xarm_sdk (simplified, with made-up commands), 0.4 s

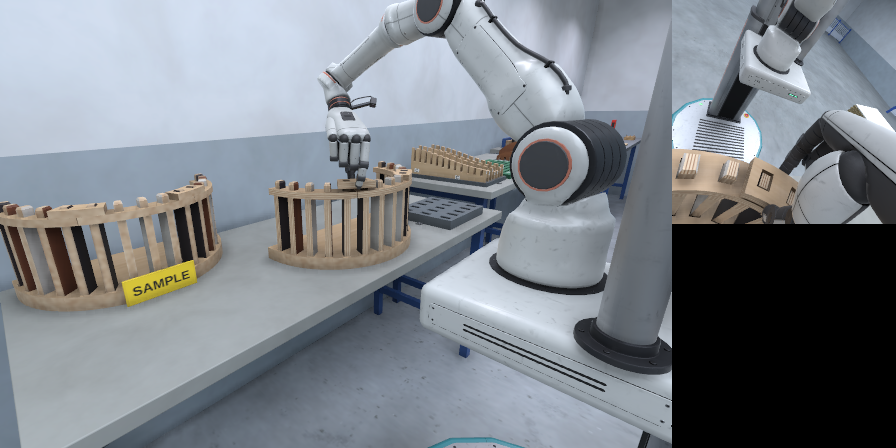R 567 -88 218, 0 2 -100, -87 50 1, 27, tips 21 34 177, 21 100 178, 9 64 89, -14 61 80, -31 59 72. Base. Camera -71 610 402, 68 -66 -31, -70 -71 -2
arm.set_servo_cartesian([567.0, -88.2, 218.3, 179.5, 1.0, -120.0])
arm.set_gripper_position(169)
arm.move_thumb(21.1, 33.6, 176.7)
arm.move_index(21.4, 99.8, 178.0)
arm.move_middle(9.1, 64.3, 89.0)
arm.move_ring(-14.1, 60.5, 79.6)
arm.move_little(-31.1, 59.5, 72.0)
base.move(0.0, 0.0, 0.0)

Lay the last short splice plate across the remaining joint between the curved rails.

arm.set_servo_cartesian([566.7, -88.9, 214.6, 179.6, 1.1, -120.0])
arm.set_gripper_position(73)
arm.move_thumb(22.2, 46.0, 174.4)
arm.move_index(23.1, 85.8, 175.3)
arm.move_middle(9.2, 64.3, 88.9)
arm.move_ring(-14.3, 60.9, 79.5)
arm.move_little(-30.4, 59.5, 71.9)
base.move(0.1, -0.2, 0.0)
